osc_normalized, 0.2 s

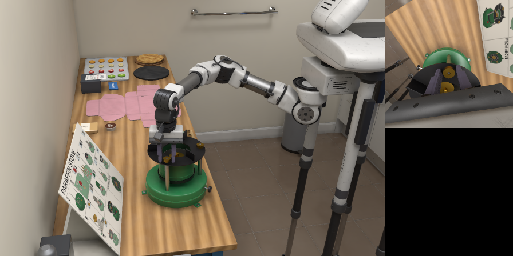R 803 128 979, 0 0 -100, 98 -19 0, 34. Base. Camera 953 1335 1768, -17 -86 -48, -98 19 1

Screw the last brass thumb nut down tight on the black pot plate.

[0.000, 0.000, 0.000, 0.000, 0.000, 0.654, 0.38, 0.000, 0.000, 0.000]
